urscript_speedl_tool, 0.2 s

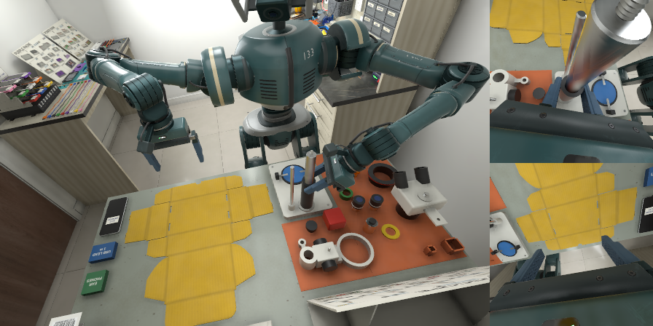R -239 421 424, 0 100 0, -99 0 -15, 110. L 109 537 401, -70 71 8, 11 0 99, 37. Base. Camera 667, -10 73 68, 99 14 0

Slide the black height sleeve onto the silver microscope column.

speedl(in_tool([0.000, 0.000, 0.000, 0.00, 0.00, 0.00]), a=5) # right
rq_move(0) # right
speedl(in_tool([-0.001, 0.000, 0.002, 0.00, 0.00, 0.00]), a=5) # left
rq_move(136) # left
set_base([0.000, 0.000, 0.00])
